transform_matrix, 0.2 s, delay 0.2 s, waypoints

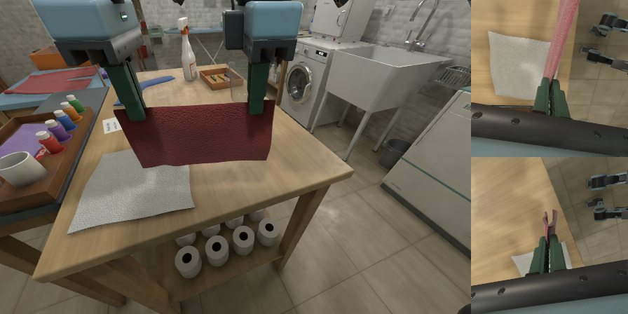R 487 -82 216, 0 0 -100, -100 0 0, 4. L 491 94 218, -1 0 -100, -100 -1 1, 4. Base. Head -9 42. Camera 234 -12 339, 73 -11 -67, -15 -99 0
right matrix: 0.004 -1.000 0.003 0.487 -1.000 -0.004 0.000 -0.082 0.000 -0.003 -1.000 0.216; gripper: 0.004
left matrix: 0.006 -1.000 -0.006 0.491 -1.000 -0.006 0.000 0.094 0.000 0.006 -1.000 0.218; gripper: 0.004
base: 0.000 0.000 0.000
head: -0.153 0.734

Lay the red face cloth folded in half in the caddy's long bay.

right matrix: 0.006 -1.000 0.004 0.488 -1.000 -0.006 0.000 -0.082 0.000 -0.004 -1.000 0.216; gripper: 0.000
left matrix: 0.003 -1.000 -0.005 0.491 -1.000 -0.003 0.000 0.093 0.000 0.005 -1.000 0.219; gripper: 0.000
base: -0.009 0.035 -0.031
